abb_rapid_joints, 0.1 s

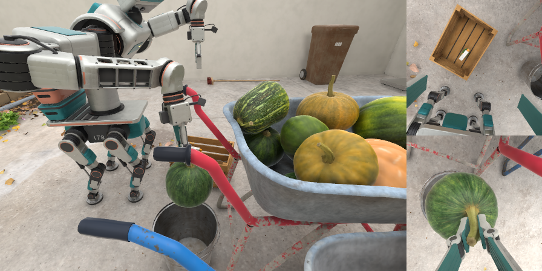R joints 131 99 -96 129 97 -97 -142, 502 -574 610, 13 -23 -96, 39 -88 27, 14. L joints 153 9 -87 99 144 -113 128, 572 -24 791, 0 0 -100, 0 -100 0, 144. Torso joints 25. Camera 540 -1114 1001, 4 86 -50, 100 -6 -2
T_ROB_R: MoveAbsJ [130.6,99.4,-96.1,129.4,96.8,-97.0,-141.6], vmax, fine, tool0;
T_ROB_R: g_MoveTo 14.0;
T_ROB_L: MoveAbsJ [153.0,8.6,-87.3,98.6,144.0,-113.1,128.0], vmax, fine, tool0;
T_ROB_L: g_MoveTo 144.0;
Set_torso [24.6];

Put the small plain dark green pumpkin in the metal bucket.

T_ROB_R: MoveAbsJ [124.6,97.7,-101.8,128.5,85.7,-86.7,-139.7], vmax, fine, tool0;
T_ROB_R: g_MoveTo 0.3;
T_ROB_L: MoveAbsJ [152.9,8.8,-87.3,98.9,143.9,-113.0,128.0], vmax, fine, tool0;
Set_torso [25.5];
